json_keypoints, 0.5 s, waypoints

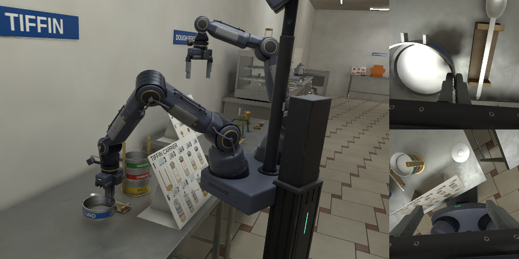R 371 69 538, 0 0 -100, 0 -100 0, 110. L 311 534 71, 0 0 -100, 41 -91 0, 4. Base. Camera -731 1037 684, 72 -64 -26, -64 -76 7
{"right": {"points": [371.4, 68.7, 658.1, 371.0, 133.5, 538.0, 371.1, 3.5, 538.1]}, "left": {"points": [310.9, 533.4, 191.3, 316.4, 522.5, 71.3, 306.3, 544.8, 71.4]}, "base": [0.0, 0.0, 0.000]}

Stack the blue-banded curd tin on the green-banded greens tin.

{"right": {"points": [371.5, 68.6, 658.0, 371.1, 133.3, 537.9, 371.2, 3.3, 538.1]}, "left": {"points": [401.7, 460.5, 362.2, 409.4, 455.3, 242.2, 393.4, 467.2, 242.3]}, "base": [0.0, 0.1, 0.000]}
